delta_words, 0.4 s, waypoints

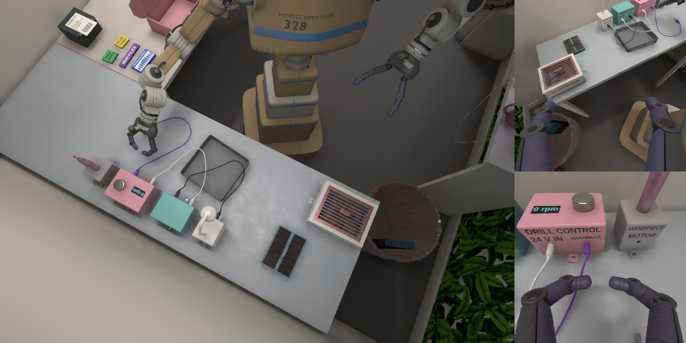R -433 1018 344, -41 67 -62, -83 0 55, 22, tips 0 -19 130, 0 19 130. L 384 778 452, -49 73 -47, -62 9 78, 126, tips 0 75 146, 0 -74 147. Base. Camera 1087, 2 97 26, 100 -2 0

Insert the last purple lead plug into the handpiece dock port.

R right 26 down 23 away 138 tipnear 2 cw 9 tipleft 2 open 1t500500500i500500500 L right 1 tipaway 0
